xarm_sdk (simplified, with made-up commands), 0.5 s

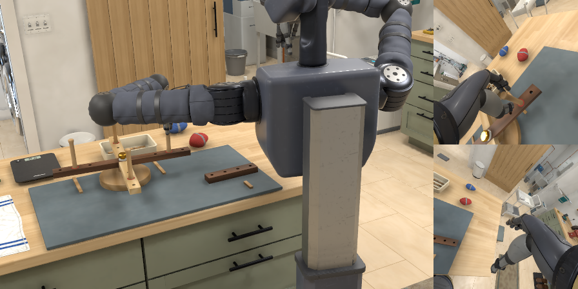R 466 -45 1353, 0 0 -100, 100 0 0, 96, tips 15 -12 123, 21 106 124, 4 106 125, -13 107 122, -28 104 102. L 552 356 1080, 3 0 -100, -99 10 -3, 28, tips 15 -25 124, 24 -68 125, 6 -68 125, -10 -41 62, -22 -40 55. Base. Camera -1292 456 1771, 91 -13 -38, -16 -99 -5
right.set_servo_cartesian([466.2, -45.3, 1352.8, -180.0, 0.0, 90.0])
right.set_gripper_position(850)
right.move_thumb(14.9, -12.0, 123.1)
right.move_index(21.1, 105.6, 124.2)
right.move_middle(3.9, 106.3, 125.3)
right.move_ring(-12.5, 106.7, 121.6)
right.move_little(-28.2, 104.4, 102.2)
left.set_servo_cartesian([552.3, 356.1, 1080.2, -178.3, 0.0, -96.0])
left.set_gripper_position(246)
left.move_thumb(14.5, -25.2, 124.1)
left.move_index(24.1, -68.2, 125.1)
left.move_middle(5.9, -67.9, 125.2)
left.move_ring(-9.7, -40.7, 62.2)
left.move_little(-21.9, -40.0, 55.2)
base.move(0.0, 0.0, 0.0)

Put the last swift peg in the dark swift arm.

right.set_servo_cartesian([466.1, -45.1, 1352.7, -180.0, 0.0, 90.0])
left.set_servo_cartesian([548.3, 354.6, 1120.4, -178.3, 0.0, -96.0])
left.set_gripper_position(533)
left.move_thumb(14.6, -9.2, 124.1)
left.move_index(24.1, -84.6, 125.1)
left.move_middle(5.9, -84.7, 125.2)
left.move_ring(-9.7, -41.1, 65.6)
left.move_little(-21.6, -39.7, 58.8)
